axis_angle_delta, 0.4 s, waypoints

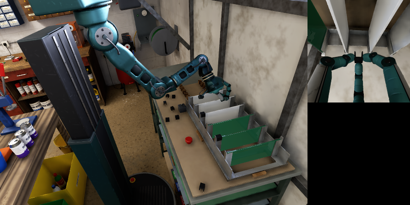R 601 175 182, 62 17 -77, 13 94 31, 16, tips 0 -19 152, 16 9 152, -11 6 150. Base. Camera 307 -666 766, -10 82 -57, 99 3 -14

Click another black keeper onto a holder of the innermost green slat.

position: 6.8 -7.8 -0.3; rotation: 0.26 -0.41 -0.87 2.4; gripper: 0.1; thumb: 0.0 0.7 -0.3; index: -0.8 -0.7 -0.4; middle: 0.6 -0.3 -0.3
base: 0.0 0.0 0.0
